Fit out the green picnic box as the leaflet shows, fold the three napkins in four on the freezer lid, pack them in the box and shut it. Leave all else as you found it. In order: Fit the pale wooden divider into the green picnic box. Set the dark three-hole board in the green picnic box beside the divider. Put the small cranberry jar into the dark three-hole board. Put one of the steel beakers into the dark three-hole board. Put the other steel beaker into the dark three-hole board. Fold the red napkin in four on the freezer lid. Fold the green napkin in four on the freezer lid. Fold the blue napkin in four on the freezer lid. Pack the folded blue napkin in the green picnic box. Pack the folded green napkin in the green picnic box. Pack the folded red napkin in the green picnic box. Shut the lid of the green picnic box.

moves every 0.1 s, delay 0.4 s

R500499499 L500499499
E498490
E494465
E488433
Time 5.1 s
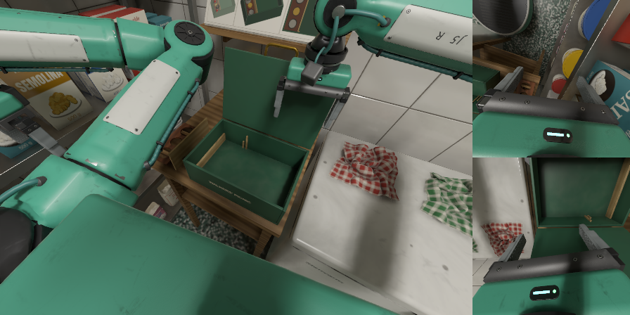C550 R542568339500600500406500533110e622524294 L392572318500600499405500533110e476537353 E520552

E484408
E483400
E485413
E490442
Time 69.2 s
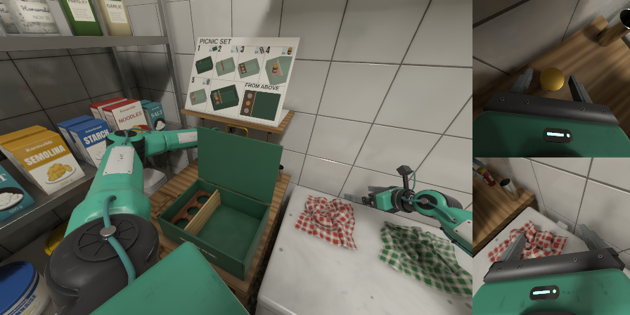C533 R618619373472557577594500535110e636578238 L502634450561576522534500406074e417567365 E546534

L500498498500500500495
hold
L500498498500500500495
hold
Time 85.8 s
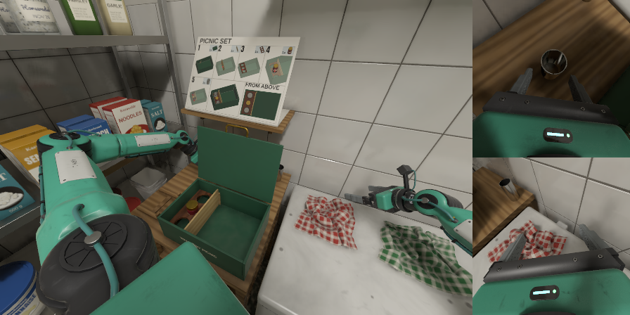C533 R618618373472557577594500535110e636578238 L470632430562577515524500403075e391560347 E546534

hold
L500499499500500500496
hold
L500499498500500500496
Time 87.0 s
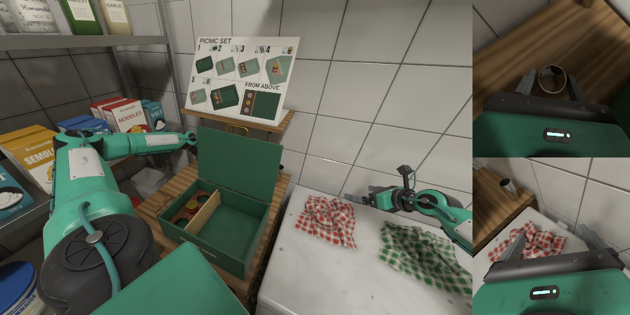C533 R618618373472557577594500535110e636578238 L478634432562577515524500403063e395560351 E546534

hold
L500499499500500500496
hold
L500498498500500500496
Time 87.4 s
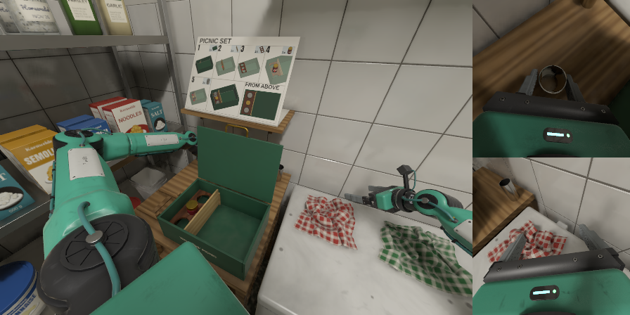C533 R618618373472557577594500535110e636578238 L478634432562577516524501403055e395560351 E546534

hold
hold
hold
L500494499
L498491499
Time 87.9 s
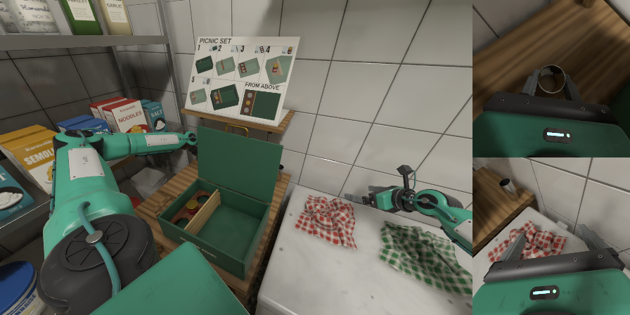C533 R618618373472557577594500535110e636578238 L478634432562577516524500403048e395560351 E546534

L489492500500495500500
L479494502500491500500
L474495503501489500500
L474496503501489500500
L474496503500489500500
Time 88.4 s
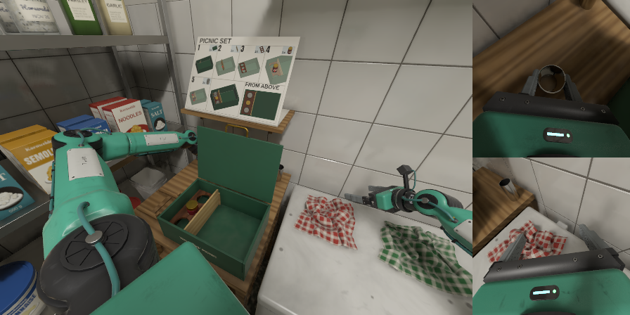C533 R618618373472557577594500535110e636578238 L478632432562577515524500403048e395560350 E546534

L474495501500489500500
Re498500503 L477491493500490500500e485502482
L479488484500491500500
L480486480500491500500
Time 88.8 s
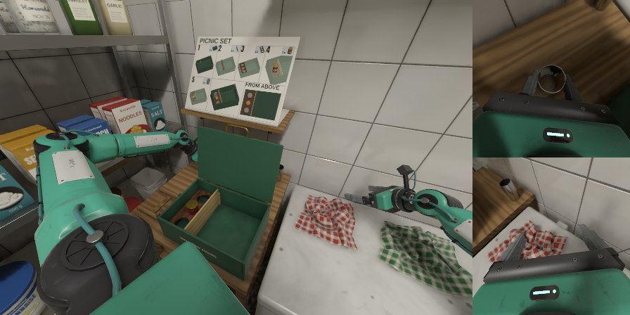C533 R618618373472557577594500535110e636578238 L469631434560577524537501407048e389559345 E546534

L479487480500492500500
L480487480500492500500
L480487480500492500500
L480487480500492500500
